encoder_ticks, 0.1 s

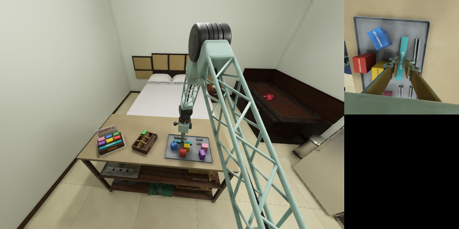R joints -14 52 109 0 19 -70, 745 178 843, 0 0 -100, 99 -11 0, 22. Torso joints 223. Camera 66 217 1665, 79 7 -61, 8 -100 0
1889,2644,3286,2048,2262,1255,22,223

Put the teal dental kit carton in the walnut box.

1889,2639,3287,2048,2265,1255,17,223
